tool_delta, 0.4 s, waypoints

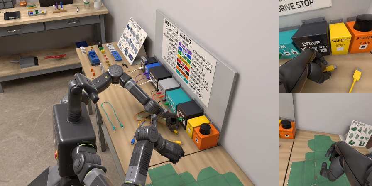R 141 942 799, 4 97 25, 99 0 -16, 8, tips 18 30 107, 18 64 108, 7 43 74, -10 41 66, -22 39 60. L 213 1157 1199, 28 90 -35, -78 0 -63, 13, tips 15 -27 124, 15 -67 125, 6 -43 75, -10 -40 66, -21 -39 60. Base. Camera 1183, 0 59 81, 100 0 0

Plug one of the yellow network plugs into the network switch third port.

R501500500t500500500i500500500m500500500r500500500l500500499 L497500512500500500499t500500500i500500500m500500499r500500500l500500500
